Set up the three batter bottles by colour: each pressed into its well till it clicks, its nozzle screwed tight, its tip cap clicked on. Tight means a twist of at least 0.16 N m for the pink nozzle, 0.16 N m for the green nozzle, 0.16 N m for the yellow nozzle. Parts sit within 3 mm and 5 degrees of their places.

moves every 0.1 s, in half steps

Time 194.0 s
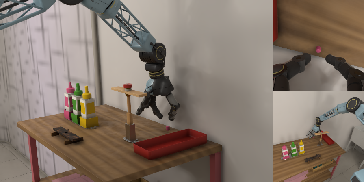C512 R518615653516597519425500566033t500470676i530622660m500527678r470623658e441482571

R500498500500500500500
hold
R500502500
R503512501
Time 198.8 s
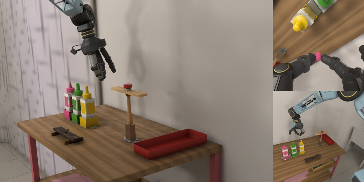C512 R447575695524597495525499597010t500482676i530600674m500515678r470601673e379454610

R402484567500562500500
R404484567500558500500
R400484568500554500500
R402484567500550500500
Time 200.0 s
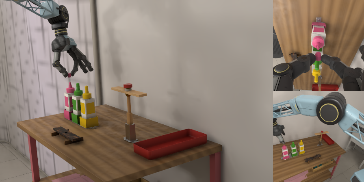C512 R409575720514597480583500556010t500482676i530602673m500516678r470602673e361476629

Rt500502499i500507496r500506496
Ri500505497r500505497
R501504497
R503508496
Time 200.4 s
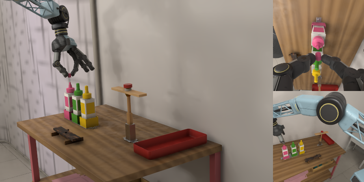C512 R409575720514597480583500556011t500482676i530609669m500516678r470609669e362476629

R503510496
R502510499i500501499r500501499
R500510500
R500510500
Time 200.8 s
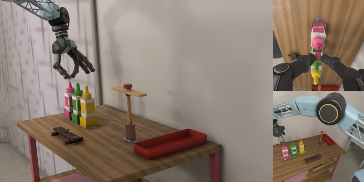C512 R409577720514597480583500556011t500482676i530609668m500516678r470610668e362477629

R499510498
R499510498
R500510500
R500510500
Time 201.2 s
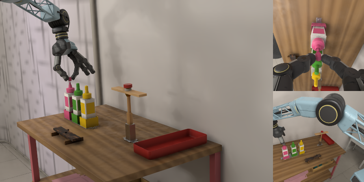C512 R409580720514597480583500556011t500482676i530610668m500516678r470610668e362478630

hold
R499504498
R500502500
R500504500
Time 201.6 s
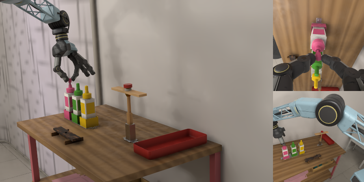C512 R409581720514597480583500556011t500482676i530610668m500516678r470610668e362478630

hold
R501502497
R502502499
R502504499
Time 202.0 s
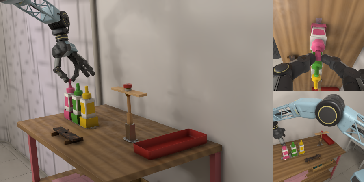C512 R409582720514597480583500556011t500482676i530610668m500516678r470610668e362479630

R500504500
R499504498
R500506500
R500506500
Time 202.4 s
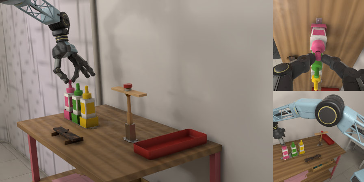C512 R409583720514597480583500556011t500482676i530610668m500516678r470610668e362479630

R500506500
R502504499
R502504499
hold
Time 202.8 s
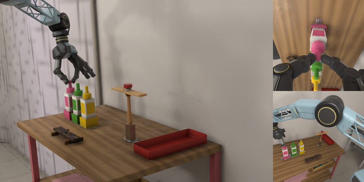C512 R409584720514597480583500556011t500481676i530610668m500515678r470610668e362480631

hold
hold
Rt500501500m500498500
Rt500501500m500500501
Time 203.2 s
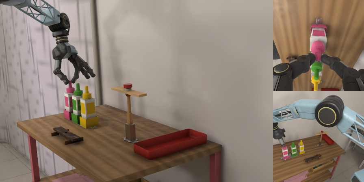C512 R409584720514597480583500556011t500481676i530610668m500515678r470610668e362480631

Rt500499500m500501500
hold
Rt500499500m500501500
Rt500498500m500502500
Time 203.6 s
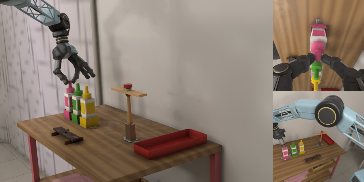C512 R409584720514597480583500556013t500480676i530610668m500516678r470610668e362480631

Rt500495500i500501499m500506500r500501499
Rt500490500i500508495m500509500r500507495
Rt500488500i500511493m500512500r500510493
Rt500488500i500511492m500512500r500510493
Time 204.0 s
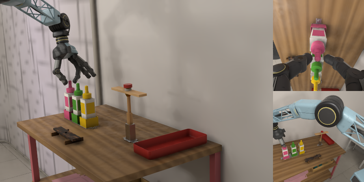C512 R409584720514597480583500556029t500472676i530617663m500525678r470616664e362480631

Rt500492500i500506494m500509500r500508494
Rt500496500i500504496r500505496
Ri500505496r500503497
Ri500505496
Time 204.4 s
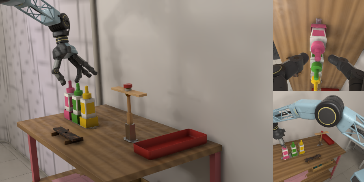C512 R409584720514597480583500556045t500465676i530620661m500533678r470623658e362480631

R499500498503500501500t500497500i500505496m500503500r500501499
R501502497509500504500t500494500m500506500e501478493
R503502496514500509500t500491500m500509500
R503504496515500510500m500507500
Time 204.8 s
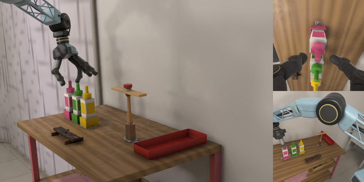C512 R409585720511598485583499556055t500460676i530625657m500538678r470625657e362476629

R503508496515500510500
R501510497515500510500
R503510496515500510500
R501510497515502510500
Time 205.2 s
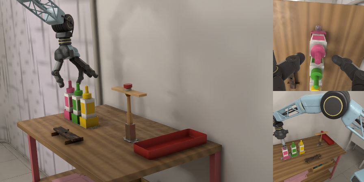C512 R409587719504600495583500556063t500456676i530625657m500542678r470625657e367470625

R502522499511502508500
R499540498
R500556500
R500566500
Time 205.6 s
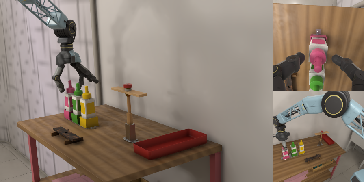C512 R409594720500600500583500555063t500456676i530625657m500542678r470625657e369472625

R502566499
R499560498
R500548500
R499536498
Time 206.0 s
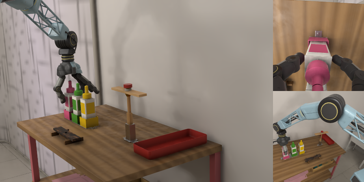C512 R409607720500600499583500555063t500456676i530625657m500542678r470625657e371479628

R500524500
R500516500
R500512500
R499510498
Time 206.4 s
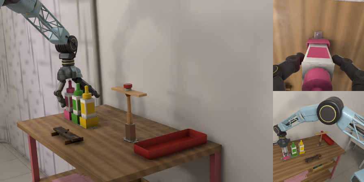C512 R409611720500600500583500555063t500456676i530625657m500542678r470625657e371481629

R499510498
R499514498
R501518497
R500522496
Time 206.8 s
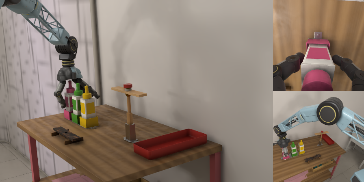C512 R409612720500600500583500555063t500456676i530625657m500542678r470625657e371482629

R498524496
hold
hold
R500526496
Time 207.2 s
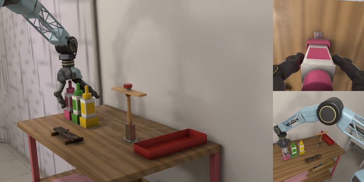C512 R409612720500600500583500555063t500456676i530625657m500542678r470625657e371482629

R500530496
R498532496
R500532496
hold
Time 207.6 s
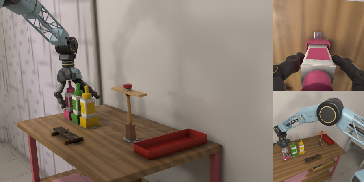C512 R409612720501600500583499555063t500456676i530625657m500542678r470625657e371482629

hold
R498520496
R498510496
R499502498
R502498499
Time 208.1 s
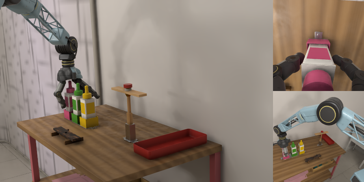C512 R409612719500600500583500555063t500456676i530625657m500542678r470625657e371482629

R502498499
hold
hold
hold
hold
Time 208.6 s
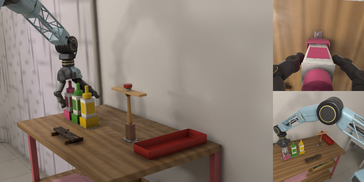C512 R409611719500600500583500555063t500456676i530625657m500542678r470625657e371481629

R500474500
R500446500
R499416498
R499404498t500498500m500501500
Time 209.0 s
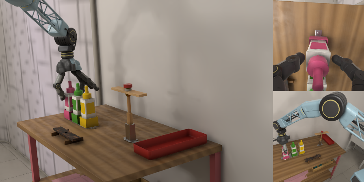C512 R409599719500600500583500555063t500456676i530625657m500542678r470625657e370475626

R500396500t500495500m500505500
R500396500t500492500m500508500
R500394500
R500398500
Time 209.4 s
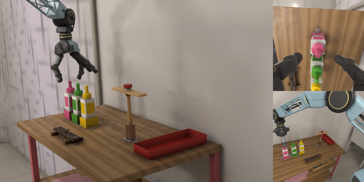C512 R409577720501600500583499555077t500449676i530625657m500549678r470625657e368464621

R500414500
R501434497
R502462499
R500486500
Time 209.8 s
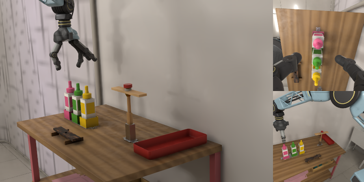C512 R409565719500600500583500555079t500448676i530625657m500550678r470625657e368459618

hold
hold
hold
hold
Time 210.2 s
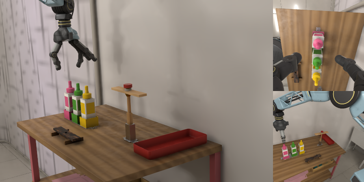C512 R409565720500600500583500555079t500448676i530625657m500550678r470625657e368459618

hold
hold
hold
hold
